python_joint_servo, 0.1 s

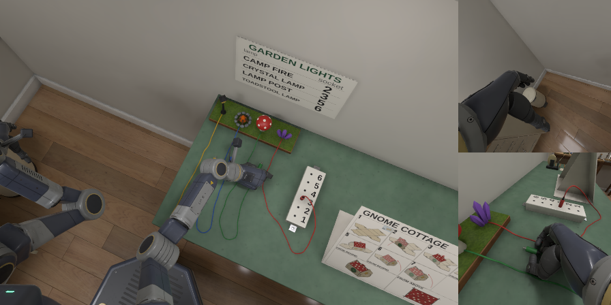R joints -29 48 52 43 -81 -58 116, 670 -241 2, 50 -3 -87, -4 -100 1, 11, tips 17 29 107, 17 65 107, 6 43 75, -10 40 66, -21 39 60. L joints -7 47 43 127 -44 -111 -14, 368 418 264, 6 1 -100, -54 -84 -4, 96, tips 15 12 123, 21 -106 124, 4 -106 125, -13 -107 122, -28 -104 102. Torso joints 624. Base. Camera 276 -305 1287, 30 14 -94, 42 -91 0
right.servo_j([-0.511, 0.835, 0.904, 0.749, -1.413, -1.012, 2.024])
right.gripper.move(0.011)
right.move_thumb(0.017, 0.029, 0.107)
right.move_index(0.017, 0.065, 0.107)
right.move_middle(0.006, 0.043, 0.075)
right.move_ring(-0.010, 0.040, 0.066)
right.move_little(-0.021, 0.039, 0.060)
left.servo_j([-0.125, 0.828, 0.742, 2.209, -0.775, -1.933, -0.248])
left.gripper.move(0.096)
left.move_thumb(0.015, 0.012, 0.123)
left.move_index(0.021, -0.106, 0.124)
left.move_middle(0.004, -0.106, 0.125)
left.move_ring(-0.013, -0.107, 0.122)
left.move_little(-0.028, -0.104, 0.102)
torso.move(0.624)
base.move(0.000, 0.000, 0.000)

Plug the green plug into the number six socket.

right.servo_j([-0.483, 0.844, 0.891, 0.691, -1.426, -1.007, 2.053])
right.move_thumb(0.017, 0.028, 0.106)
right.move_ring(-0.010, 0.040, 0.067)
